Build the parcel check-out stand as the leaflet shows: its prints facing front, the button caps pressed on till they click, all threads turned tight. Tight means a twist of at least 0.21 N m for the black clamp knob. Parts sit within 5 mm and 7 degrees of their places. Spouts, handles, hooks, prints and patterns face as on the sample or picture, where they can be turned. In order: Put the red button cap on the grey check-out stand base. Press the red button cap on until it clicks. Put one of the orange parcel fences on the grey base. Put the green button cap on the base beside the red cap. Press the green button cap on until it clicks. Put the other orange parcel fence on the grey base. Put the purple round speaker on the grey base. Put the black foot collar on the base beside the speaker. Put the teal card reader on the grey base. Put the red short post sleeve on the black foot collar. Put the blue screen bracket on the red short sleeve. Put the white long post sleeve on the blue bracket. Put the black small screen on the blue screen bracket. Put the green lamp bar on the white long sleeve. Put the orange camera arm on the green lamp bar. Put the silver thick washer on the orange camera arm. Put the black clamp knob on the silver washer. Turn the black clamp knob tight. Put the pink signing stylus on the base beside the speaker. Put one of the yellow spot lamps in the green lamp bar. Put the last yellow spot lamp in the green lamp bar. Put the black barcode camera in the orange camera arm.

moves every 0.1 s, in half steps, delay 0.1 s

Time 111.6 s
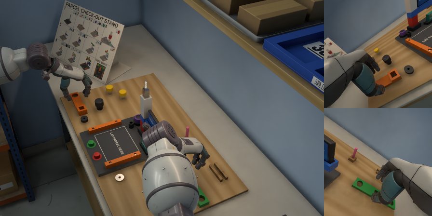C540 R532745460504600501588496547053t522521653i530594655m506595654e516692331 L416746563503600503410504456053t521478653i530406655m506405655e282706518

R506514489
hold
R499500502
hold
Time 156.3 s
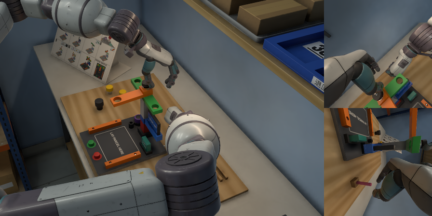C540 R534734507554565554430499571013t522534654i523581654m508554593e519640362 L504691513500600501402500479041t524468652i530407654m506407655e373636554

L448502527t498511501
L469502524t495509501
L488502511t495505500
Lt497500500
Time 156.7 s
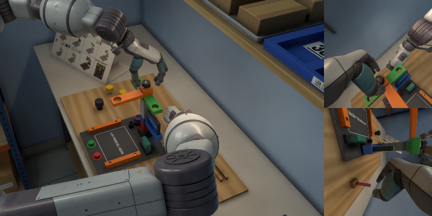C540 R533733507554565554430499571013t522534654i523581654m508554593e519641362 L495691517501600501402501479053t523480654i530407654m506407655e363639555

Lt498497500
hold
L500500500
L507500513
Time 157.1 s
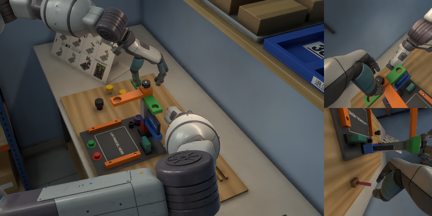C540 R534734507554565554430499571013t522534654i523581654m508554593e519641362 L495691517500600501402501479051t521478654i530407654m506407655e362639555

L519502531
L531502535
L540502530t500497499e528496497
L549502516t501494499e541490494
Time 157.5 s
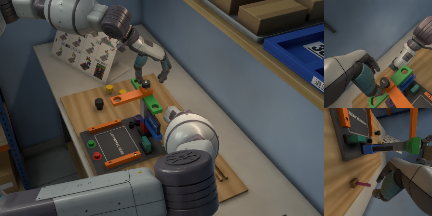C540 R533733507554565554430499571013t522534653i523581654m508554593e519641362 L499691523500600500402500479055t520482654i530407654m506407655e364639555

L553500501t502493499e546492493
L543498478t503494499e545490492
L529498451t502497500e539492493
L502496446t501501500e519490495
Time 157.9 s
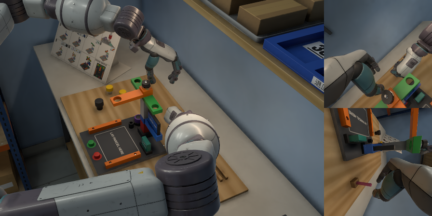C540 R534734507554565554430499571013t522534654i523581654m508554593e519641362 L509692521500600500402500479048t521475653i530407654m506407655e373638554

L474500459t500502501
L457498481
L453502495
L456502511
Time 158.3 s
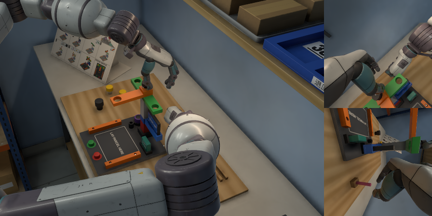C540 R534733507554565554430499571013t522534654i523581654m508554593e519641362 L504691513501600501402501479046t524474653i530407654m506407655e373637554

L463502527t497505500
L479502539t494505500
L497502549t492503499
L518502545t492498499e503498500
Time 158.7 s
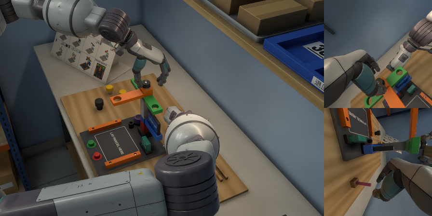C540 R534733507554565554430499571013t522534654i523581654m508554593e519641362 L497691518501600501402501479055t525482654i530407654m506407655e365639555

L537502534t494495499e522494497
L549502516t497493500e537494496
L551502500t500495500e546494493
L542498480e545490492
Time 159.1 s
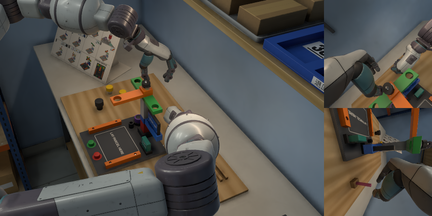C540 R534734507554565554430499571013t522534653i523581654m508554593e519641362 L505692524500600500402500479051t517478653i530407654m506407655e368638554

L525498453t503499500e536492493
L498500448t504501500e515496497
L474500462e489494501
L459500480
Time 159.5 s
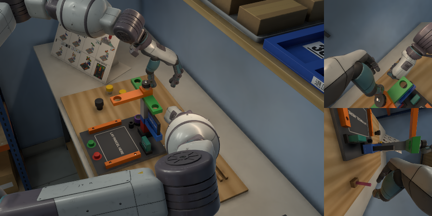C540 R534733507554565554430499571013t522534654i523581654m508554593e519641362 L508691515500600501402500479049t521476653i530407654m506407655e376637553

L452502493
L456500511
L462500529t497504501
L479500539t494505501
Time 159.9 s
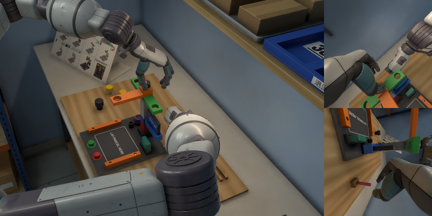C540 R534733507554565554430499571013t522534654i523581654m508554593e519641362 L499692514501600501402501479048t527475653i530407654m506407655e369637554

L498502547t492502500
L519504543t492498499
L535502533t494495499e520496498
L546502519t497493499e535488495
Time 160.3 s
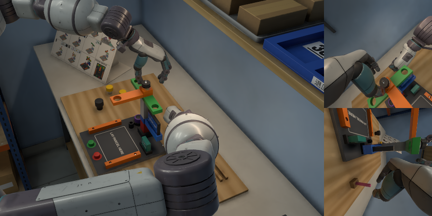C540 R533733507554565554430499571013t522534653i523581654m508554593e519641362 L499692522500600500402500479057t519484653i530407654m506407655e365639555

L552500503t500493500
L542500480t502495500
L526500452t503498500
L501498447t504501500
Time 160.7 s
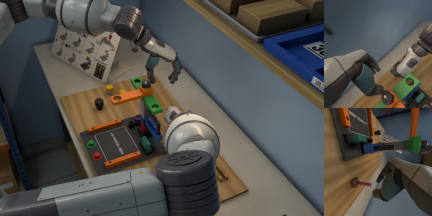C540 R534734507554565554430499571013t522534654i523581654m508554593e519641362 L509692521500600500402500479049t518476653i530407654m506407655e373637554

L474498462
L457500481
L451500494e459500506
L450502509t498505501e451502507
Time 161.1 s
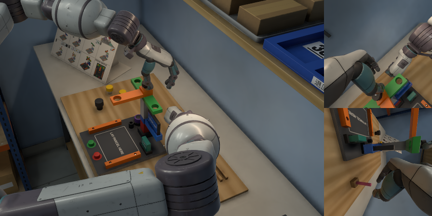C540 R534733507554565554430499571013t522534654i523581654m508554593e519641362 L504692513501600501402501479045t524472653i530407654m506407655e373637554

L450502524t496507501e443508508
L463502527t494508501
L481500518t493505500
L495502506t498500500
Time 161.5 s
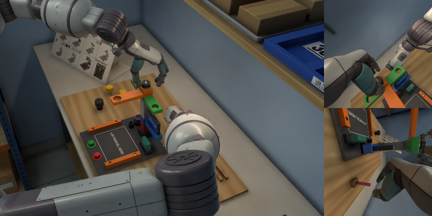C540 R534733507554565554430499571013t522534654i523581654m508554593e519640362 L495692517501600501402501479052t521479654i530407654m506407655e363638555

Lt500498499
Lt501498500
hold
L498500499500494500500t501498500i500502500m500503499
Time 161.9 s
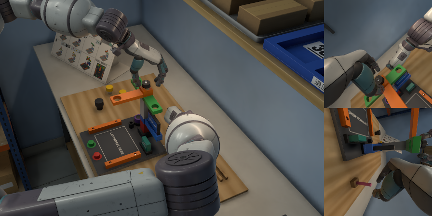C540 R534734507554565554430499571013t522534654i523581654m508554593e519641362 L495692517500600501402500479051t520478653i530407654m506407655e362639555

L492500497501470496500t501499500i499500500m500501500
L492500494502444491500t501491498i500505499m500504499
L497500495503434492500t500498500i500501500m500501500e538486494
L501500496504432498500t500496500i500502500m500502500
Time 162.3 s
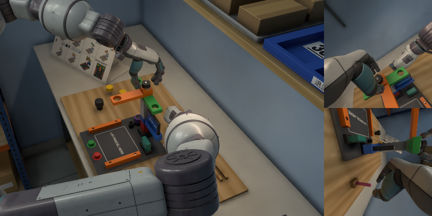C540 R534733507554565554430499571013t522534654i523581654m508554593e519641362 L494692516504600501412504453044t521473653i530409654m506410654e364638555

L503500500502430501500t501488498i500508499m500505499e572476486
L503500502502436501500t500500501i500501500m500501500
L502500501502462501500t500499500i500502500m500503500
Lt500504501i500502501m500504501
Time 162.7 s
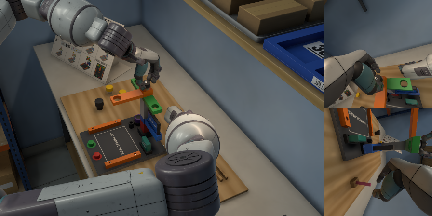C540 R534733507554565554430499571013t522534654i523581654m508554593e519641362 L494692516504600503442505419036t521469653i530413654m506413654e376634552

L499500502502498501500i500503500
Li500504500m500505500
Li500504500m500505500
Lm500505500
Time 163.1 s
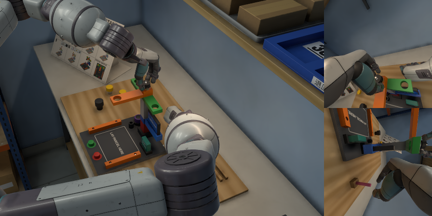C540 R534733507554565554430499571013t522534654i523581654m508554593e519641362 L494692516503600504444505417034t521472653i530416654m506418654e379634552

Li500504500m500505500
Li500504500m500505500
Li500504500m500505500
Li500504500m500500499
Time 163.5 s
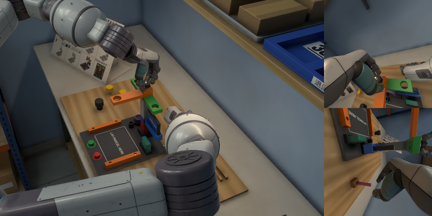C540 R534734507554565554430499571013t522534654i523581654m508554593e519641362 L494692516503600504444505417030t521472653i530421654m506423655e379634552

Li500504500m500499499
Li500502500
Lt501488498i500505498m500505499
Lt502477495i500512496m501509498
Lt503468490i500519493m501512496
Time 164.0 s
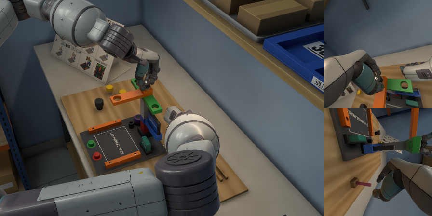C540 R534734507554565554430499571013t522534654i523581654m508554593e519641362 L494692516503600504444505417026t522470653i530424655m506423654e379634552

hold
Lt502470490i499520492m500513495
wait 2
Lt501474492i499517494m501512496
L499500502500504500500t501480495i499513496m501509497
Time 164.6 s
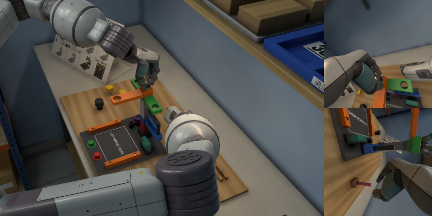C540 R534734507554565554430499571013t522534654i523581654m508554593e519641362 L494692516503600504444505417020t522466653i530426654m505425654e379634552

L497500500500516500500
L497500500500530500500m501509496e463502509
L497500500498536499500t500476493i500516494m501510496
L497500500498536499500t500473491i500518493m501511495
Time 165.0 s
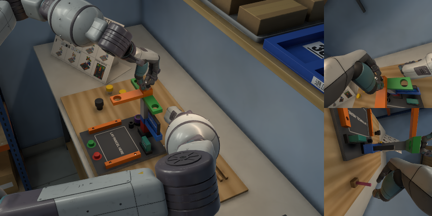C540 R534734507554565554430499571013t522534654i523581654m508554593e519641362 L494692516503600504435505424021t523467653i529425654m505426655e376634553

L497500500498538499500t500470490i500520492m501512495
L498500499500538500500
L497500500500538500500t499471490
L497500500498538499500i498518493m501513494e463506504
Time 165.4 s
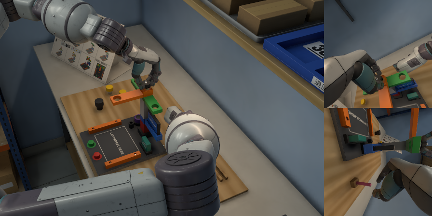C540 R534734507554565554430499571013t522534654i523581654m508554593e519641362 L494692516504600503417505445020t524466653i531426654m505426655e368637554

L499500502498536499500
L499500502498536499500
L499500502498538499500
L499498502498538499500
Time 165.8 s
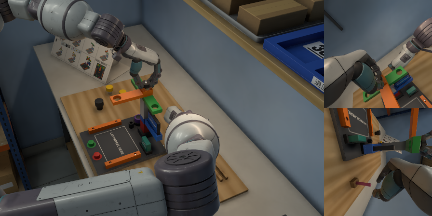C540 R534733507554565554430499571013t522534654i523581654m508554593e519641362 L494692515504600502405505469019t524466653i530426654m505426654e362638555

L499500502498538499500
L499500502498538499500
L499498502500538500500t497471490
L499500502500536500500e492500501
